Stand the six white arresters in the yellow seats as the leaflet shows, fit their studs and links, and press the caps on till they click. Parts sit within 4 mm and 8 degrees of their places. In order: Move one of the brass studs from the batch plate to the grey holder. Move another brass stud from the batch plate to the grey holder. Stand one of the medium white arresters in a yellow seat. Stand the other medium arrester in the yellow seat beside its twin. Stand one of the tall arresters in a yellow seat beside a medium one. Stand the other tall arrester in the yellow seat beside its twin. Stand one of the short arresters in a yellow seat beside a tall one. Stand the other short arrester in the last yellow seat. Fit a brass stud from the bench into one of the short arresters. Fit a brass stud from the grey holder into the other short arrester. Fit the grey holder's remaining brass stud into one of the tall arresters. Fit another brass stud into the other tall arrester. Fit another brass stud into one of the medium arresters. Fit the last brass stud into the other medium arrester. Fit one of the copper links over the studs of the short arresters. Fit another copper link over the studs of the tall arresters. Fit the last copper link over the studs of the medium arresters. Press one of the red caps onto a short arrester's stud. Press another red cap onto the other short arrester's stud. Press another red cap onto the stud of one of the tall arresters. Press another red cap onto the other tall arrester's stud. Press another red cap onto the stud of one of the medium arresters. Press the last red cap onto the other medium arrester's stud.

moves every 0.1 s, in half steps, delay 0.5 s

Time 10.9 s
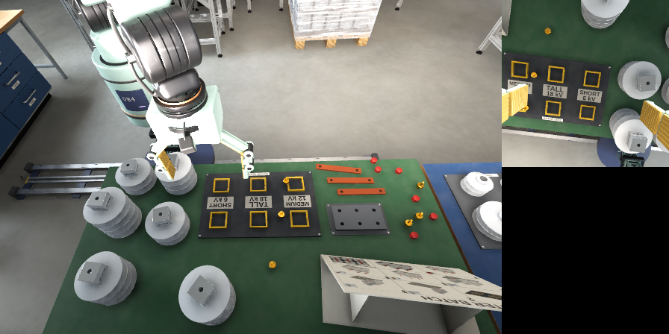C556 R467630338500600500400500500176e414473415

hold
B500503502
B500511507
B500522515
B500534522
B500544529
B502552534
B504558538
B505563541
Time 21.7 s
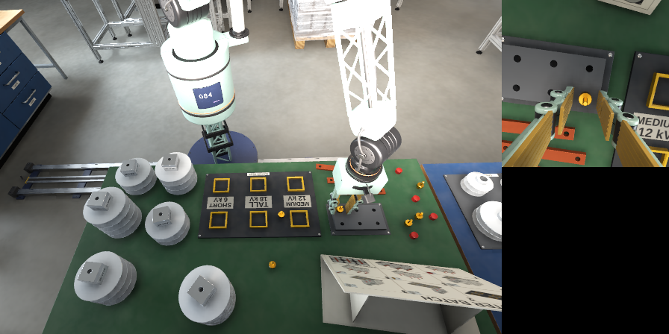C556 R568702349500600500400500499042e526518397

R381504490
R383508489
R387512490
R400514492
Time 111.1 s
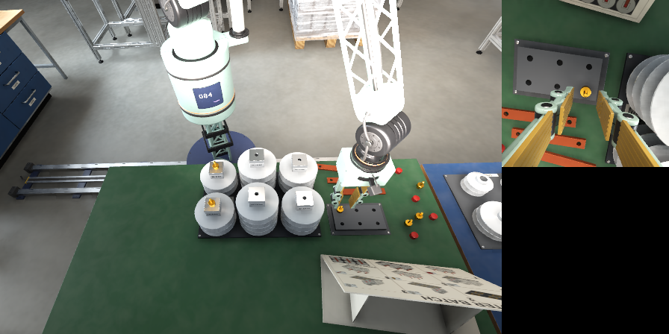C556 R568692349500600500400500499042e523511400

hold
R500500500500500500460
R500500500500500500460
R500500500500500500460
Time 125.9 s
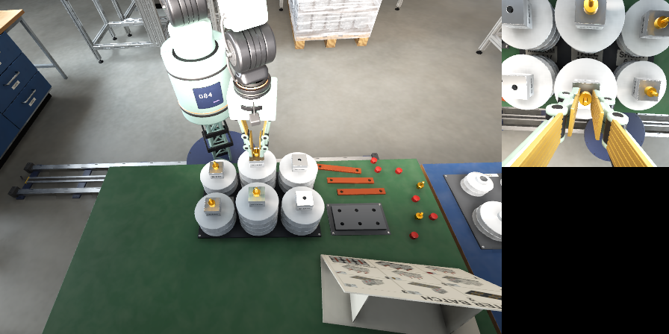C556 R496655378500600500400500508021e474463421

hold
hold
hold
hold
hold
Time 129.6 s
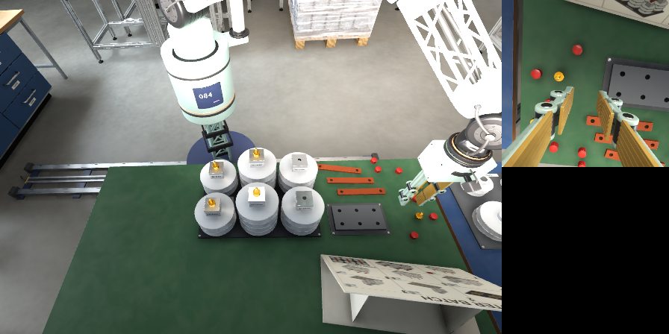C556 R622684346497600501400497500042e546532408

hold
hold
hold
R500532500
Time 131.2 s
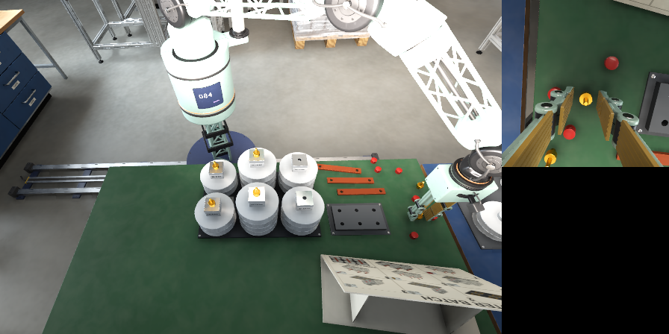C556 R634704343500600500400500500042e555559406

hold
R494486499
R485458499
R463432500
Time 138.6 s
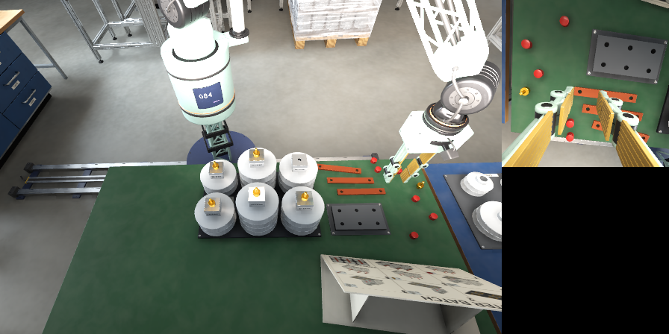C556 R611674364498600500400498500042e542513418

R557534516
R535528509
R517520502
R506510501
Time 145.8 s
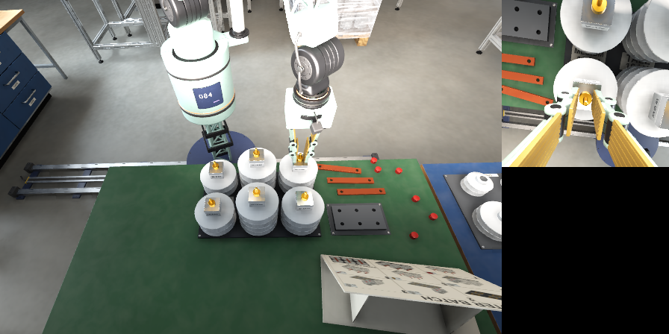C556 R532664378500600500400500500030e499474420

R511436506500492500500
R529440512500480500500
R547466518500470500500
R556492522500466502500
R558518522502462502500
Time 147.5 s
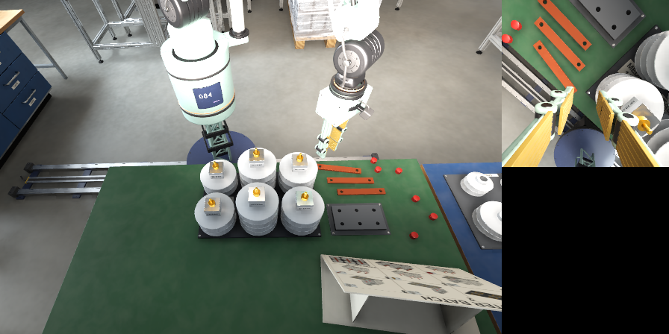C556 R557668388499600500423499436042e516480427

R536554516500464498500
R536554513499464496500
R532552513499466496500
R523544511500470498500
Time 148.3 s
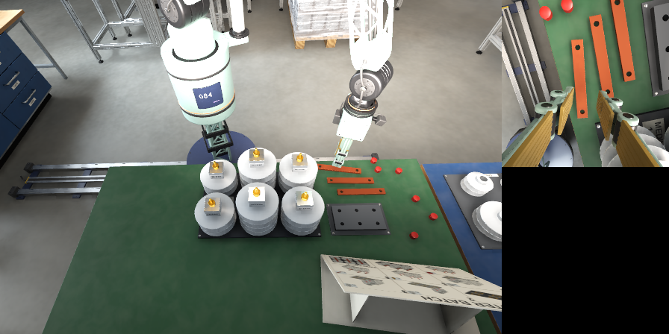C556 R573691395499600500468500405042e535499425

hold
hold
R498522500
R498544500
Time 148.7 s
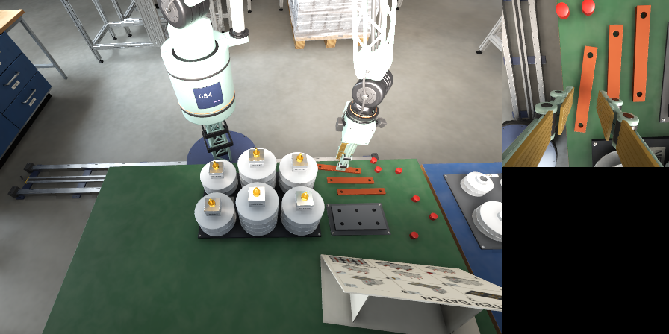C556 R576698396499600500484500401042e540504424

R500548498
R500534500
R500516500
hold
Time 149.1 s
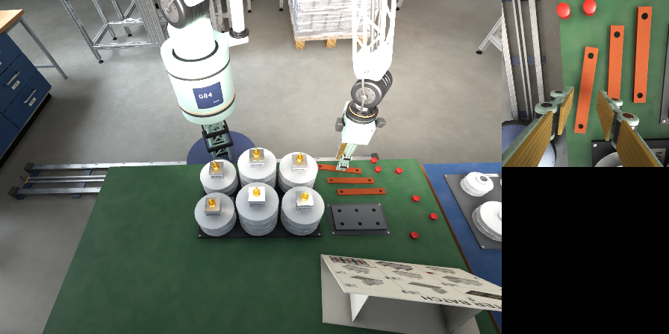C556 R576698396500600500484500401042e540504424

hold
hold
R500500500500500500460
R500500500500500500460
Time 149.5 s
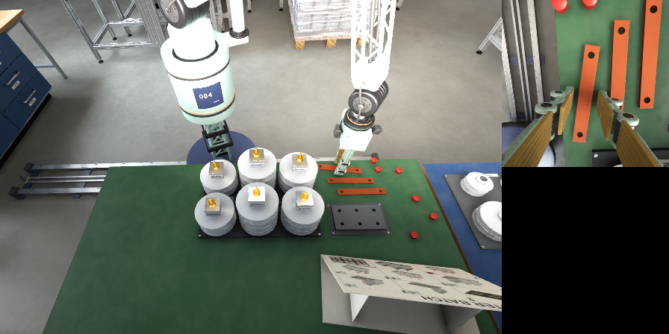C556 R576706396499600500484500401042e543511421

R500500500500500500460
R500500500500500500467
hold
hold
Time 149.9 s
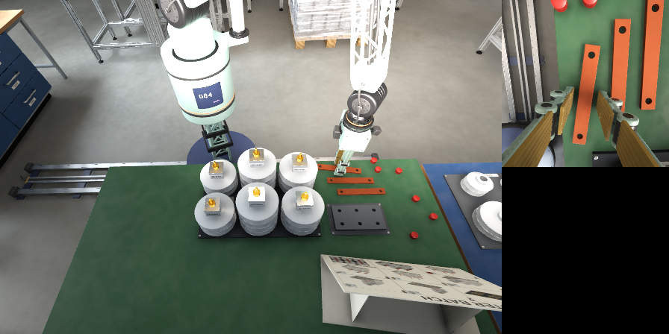C556 R576707396500600500484500401042e543512421

R500496500
R498470500500502500500
R493438497500506500500
R485408495500516500500
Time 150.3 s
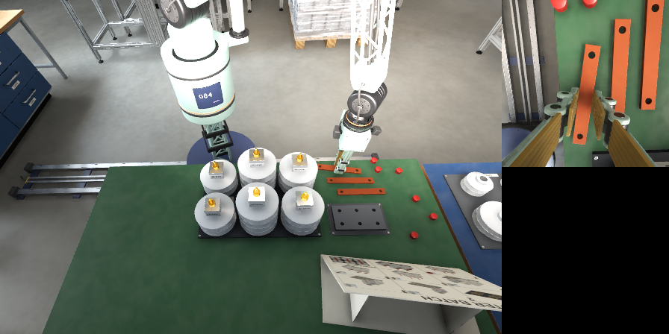C556 R576707396500600500484500401024e543512421

R475396491502524500500
R469392490502528502500
R462394488502530502500
R454400486500530502500
R441406482500528502500
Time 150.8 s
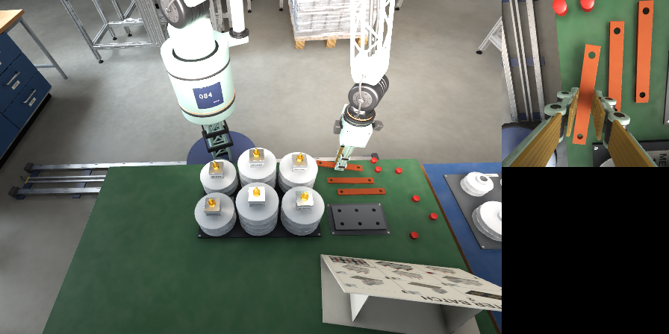C556 R575699396500600499481499402024e541507423

R429414477502528502500
R421424475503530503500
R414434472503530503500
R410440471501528504500
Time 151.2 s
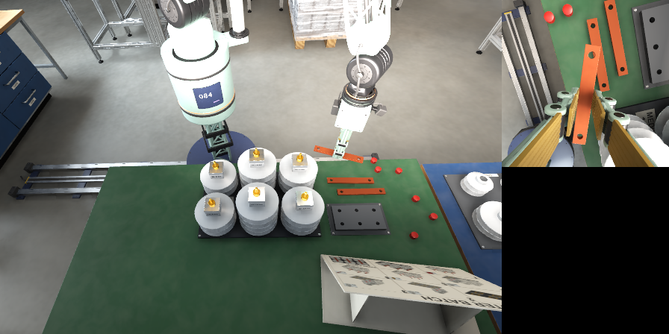C556 R568677394501600499461500408024e528489428

R405448468501528504500
R401454469501530504500
R398460467501530504500
R397464468501530504500
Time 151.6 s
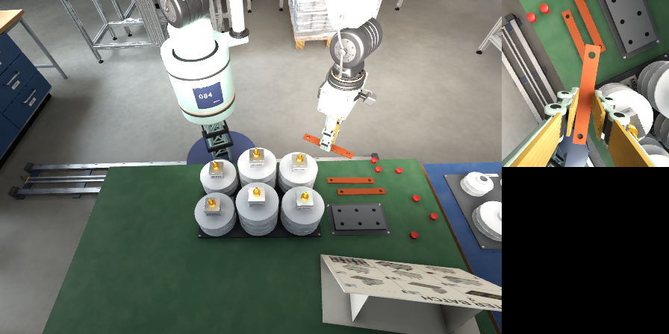C556 R553660389501600500443501418024e511475430

R398468465499528504500
R394474466499528504500
R394480466499530504500
R392486467501530504500
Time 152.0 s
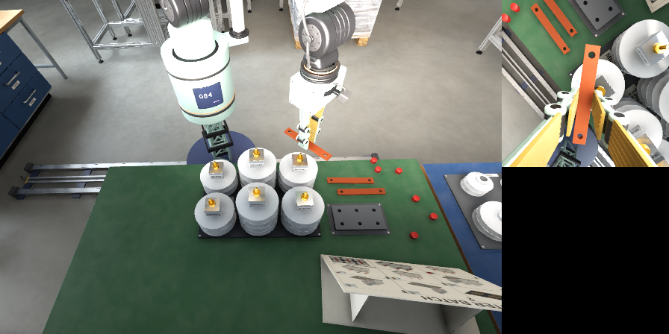C556 R534649383501600500427501432024e495465431

R392496467501530504500
R394506466499528504500
R394520466499528504500
R397528468499528504500
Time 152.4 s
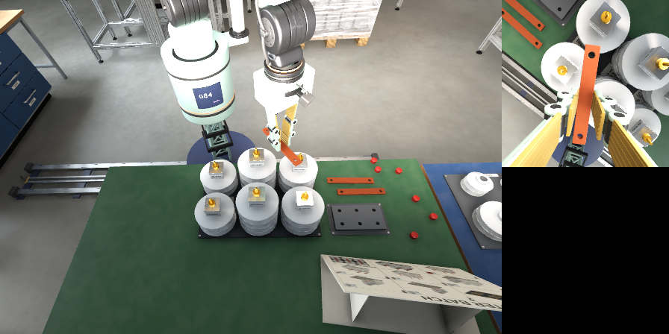C556 R512643376502600500415501448024e480459430

R401536469499528504500
R407540469499528504500
R418538473499524504500
R432536478499520504500
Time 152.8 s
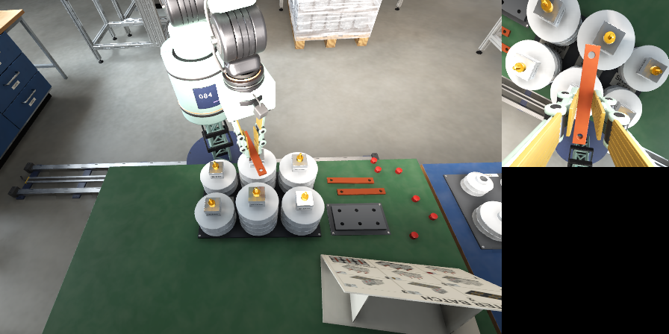C556 R490643369502600500406502467024e466457426

R447530483499516504500
R462528488499514504500
R477522491499510504500
R489514496
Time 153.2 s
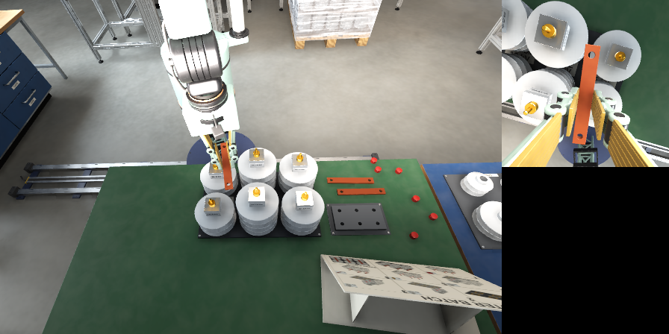C556 R470651363502600501401502487024e456461416

R496508499
hold
R500498500
hold
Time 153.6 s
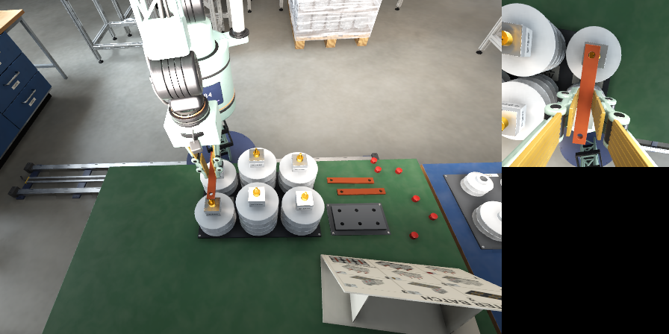C556 R460657360501600501400501498024e450465409

R500500500
R500512500
R500526500
R500530498
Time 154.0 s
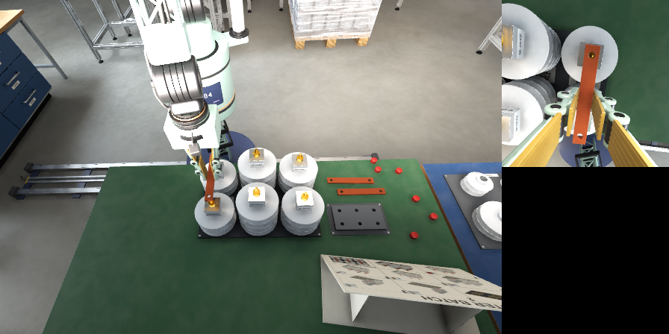C556 R459659359500600500400500499024e450467407

R500526500
R500520500
R500518500
R500514502
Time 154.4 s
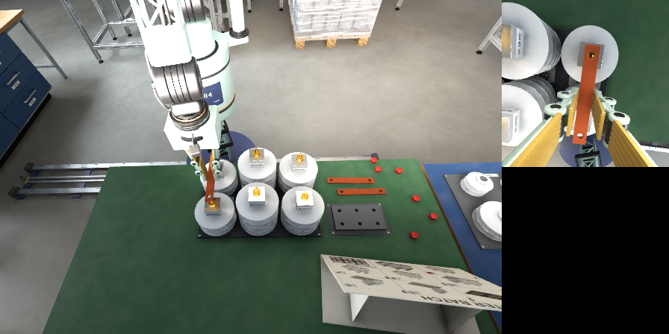C556 R459661360500600500400500499024e451467406

R500510502
R500506500
hold
hold
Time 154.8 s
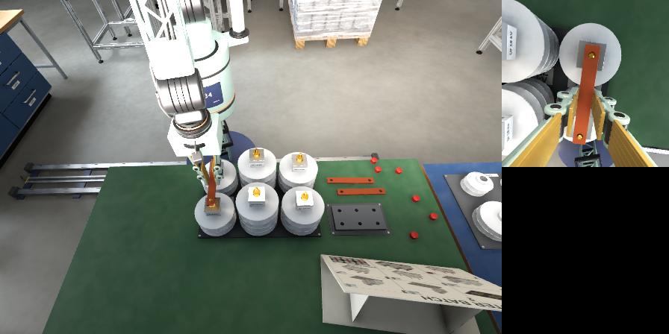C556 R459667359500600500400500499024e451471401

hold
R500502500500500500518
hold
hold
hold
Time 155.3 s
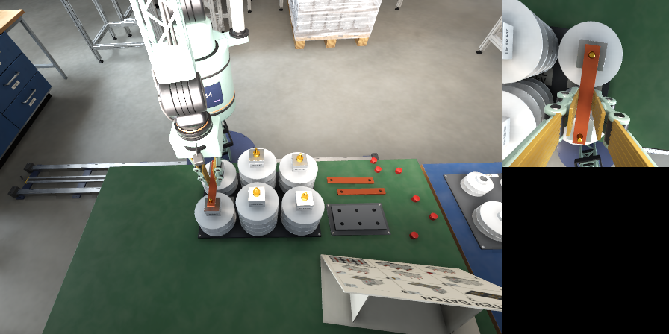C556 R459668359500600500400500499024e452473399

hold
hold
R502484502
R507454503
R526428505500492500500
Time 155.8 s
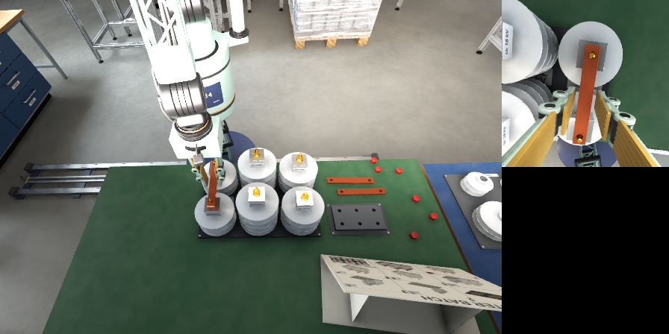C556 R459669359500600500400500499041e452473399

R551420509500480500500
R577428514500470500500
R592440516502466500500
R602452518502466500500
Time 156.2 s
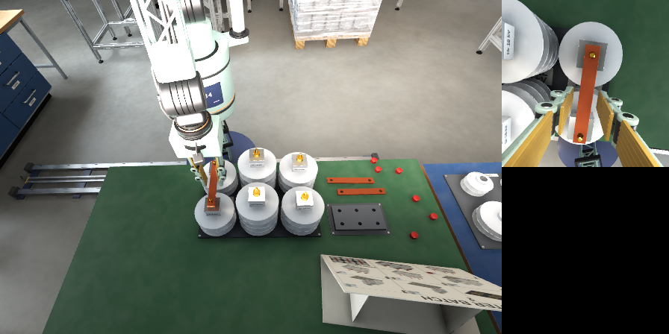C556 R460667359500600500400500499042e452473400

R609466519502468500500
R613478522502466498500
R613490520503466497500
R613502520503466497500
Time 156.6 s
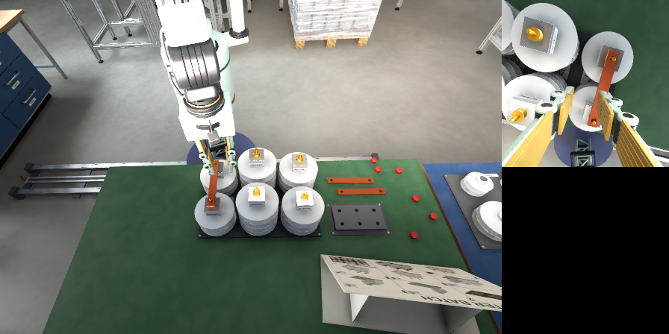C556 R471651362499600499401499483042e456463414

R615510521501466496500
R615518521501466496500
R613522520501468496500
R611528520501468496500
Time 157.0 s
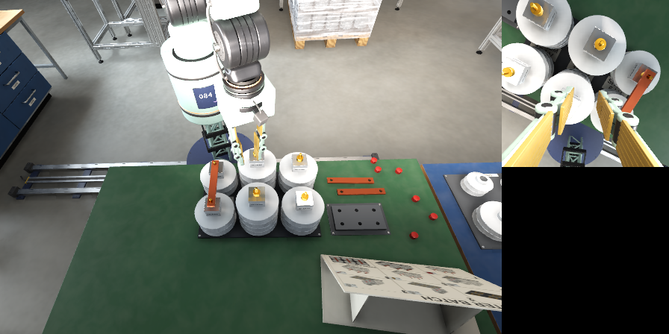C556 R493644366498600499408498460042e467459423

R609536521501466496500
R607544519501466496500
R602554518501466496500
R597562519501466496500
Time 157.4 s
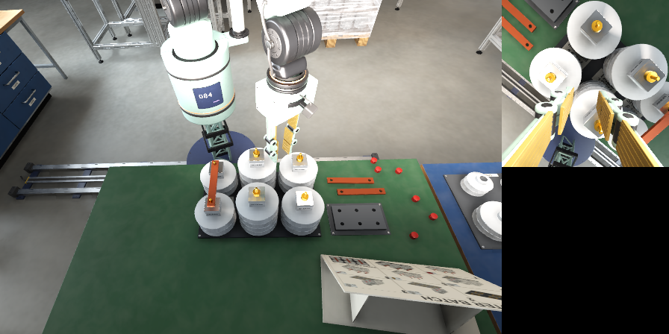C556 R517646370498600499420498440042e481463425

R592570518501466494500
R589576515501466494500
R585578516501466494500
R584580516499468496500
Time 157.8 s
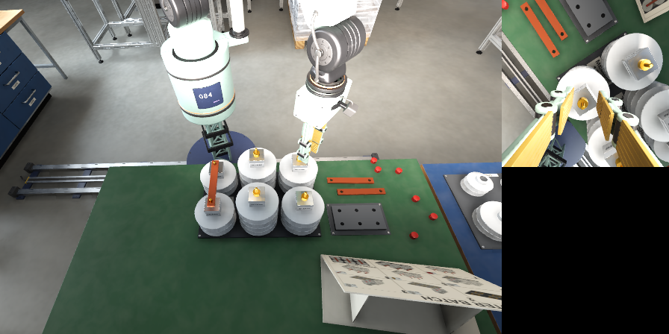C556 R539654374497600500437498422042e497470425

R584582516499468496500
R581582515499468496500
R577580514499468496500
R567572514499472494500
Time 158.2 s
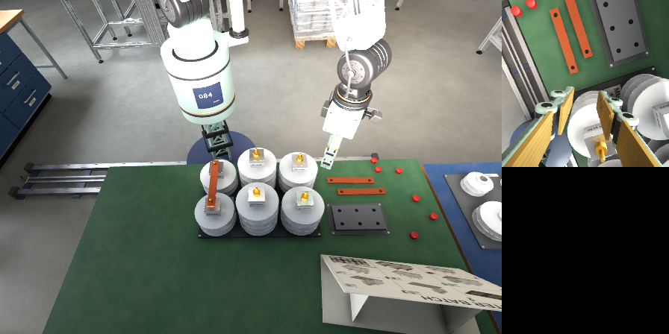C556 R558668377498600500458499409042e513482422

R554564511499476494500
R536548506499482494500
R521534503499490496500
R509520502499494496500
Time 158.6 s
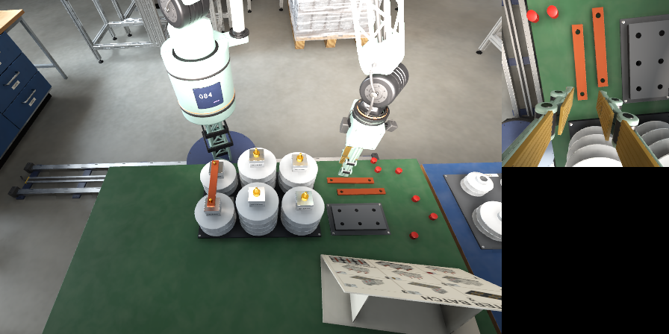C556 R574684380498600500480500402042e529496420

hold
hold
hold
hold
